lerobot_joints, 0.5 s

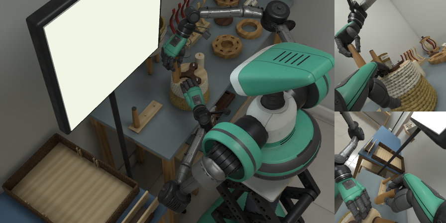R joints 109 37 -92 90 121 -66 -34, 489 -25 285, 0 0 -100, 9 100 0, 14, tips 16 34 123, 22 63 125, 3 64 126, -12 56 122, -27 59 109. L joints 29 32 -68 121 138 44 -102, 441 -79 115, 64 -41 -65, -59 28 -76, 78, tips 15 0 124, 21 -93 125, 4 -94 125, -12 -94 121, -28 -95 107. Torso joints 275. Base. Camera -351 832 1506, 45 -43 -78, -72 -69 -4
{"right_j1.pos": 109.3, "right_j2.pos": 37.2, "right_j3.pos": -91.6, "right_j4.pos": 90.3, "right_j5.pos": 121.1, "right_j6.pos": -65.5, "right_j7.pos": -34.1, "right_grip.pos": 15, "right_thumb_x.pos": 16.0, "right_thumb_y.pos": 33.9, "right_thumb_z.pos": 123.5, "right_index_x.pos": 21.6, "right_index_y.pos": 62.6, "right_index_z.pos": 125.4, "right_middle_x.pos": 3.2, "right_middle_y.pos": 63.8, "right_middle_z.pos": 125.8, "right_ring_x.pos": -12.3, "right_ring_y.pos": 56.4, "right_ring_z.pos": 121.9, "right_little_x.pos": -27.2, "right_little_y.pos": 59.3, "right_little_z.pos": 109.4, "left_j1.pos": 28.7, "left_j2.pos": 32.1, "left_j3.pos": -67.7, "left_j4.pos": 120.9, "left_j5.pos": 138.0, "left_j6.pos": 44.2, "left_j7.pos": -101.9, "left_grip.pos": 81, "left_thumb_x.pos": 15.2, "left_thumb_y.pos": -0.3, "left_thumb_z.pos": 124.1, "left_index_x.pos": 21.0, "left_index_y.pos": -93.2, "left_index_z.pos": 125.3, "left_middle_x.pos": 3.9, "left_middle_y.pos": -93.5, "left_middle_z.pos": 125.4, "left_ring_x.pos": -12.3, "left_ring_y.pos": -93.7, "left_ring_z.pos": 121.3, "left_little_x.pos": -28.0, "left_little_y.pos": -95.4, "left_little_z.pos": 106.8, "t1.pos": 275.4, "forward.pos": 0.0, "left.pos": 0.0, "turn_left.pos": 0.0}

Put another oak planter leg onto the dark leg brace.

{"right_j1.pos": 104.6, "right_j2.pos": 26.7, "right_j3.pos": -84.9, "right_j4.pos": 68.6, "right_j5.pos": 132.5, "right_j6.pos": -100.4, "right_j7.pos": -83.5, "right_grip.pos": 1, "right_thumb_x.pos": 19.7, "right_thumb_y.pos": 66.1, "right_thumb_z.pos": 107.8, "right_index_x.pos": 19.6, "right_index_y.pos": 41.6, "right_index_z.pos": 116.4, "right_middle_x.pos": 5.2, "right_middle_y.pos": 48.8, "right_middle_z.pos": 118.8, "right_ring_x.pos": -12.3, "right_ring_y.pos": 56.3, "right_ring_z.pos": 121.9, "right_little_x.pos": -27.1, "right_little_y.pos": 59.2, "right_little_z.pos": 109.4, "left_j1.pos": 28.8, "left_j2.pos": 32.1, "left_j3.pos": -67.8, "left_j4.pos": 120.5, "left_j5.pos": 139.1, "left_j6.pos": 44.4, "left_j7.pos": -102.2, "left_grip.pos": 65, "left_thumb_x.pos": 15.2, "left_thumb_y.pos": 0.2, "left_thumb_z.pos": 124.7, "left_index_x.pos": 22.1, "left_index_y.pos": -92.1, "left_index_z.pos": 125.7, "left_middle_x.pos": 4.0, "left_middle_y.pos": -81.6, "left_middle_z.pos": 125.2, "left_ring_x.pos": -12.0, "left_ring_y.pos": -93.7, "left_ring_z.pos": 121.4, "left_little_x.pos": -28.0, "left_little_y.pos": -95.3, "left_little_z.pos": 106.8, "t1.pos": 275.4, "forward.pos": 0.0, "left.pos": 0.0, "turn_left.pos": 0.0}
